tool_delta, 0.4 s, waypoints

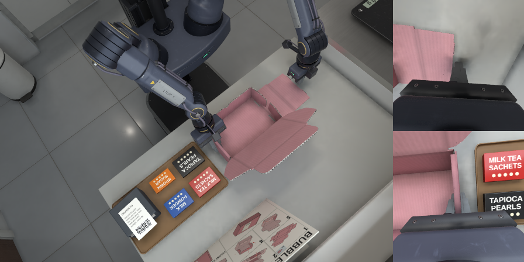R -71 1027 335, 23 92 -31, -79 -1 -62, 9. L 245 1033 587, -1 100 0, 79 1 62, 0. Base. Camera 1051, -13 92 36, 99 14 0

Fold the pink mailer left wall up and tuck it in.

R497500507500500500491 L499489507 B500500500
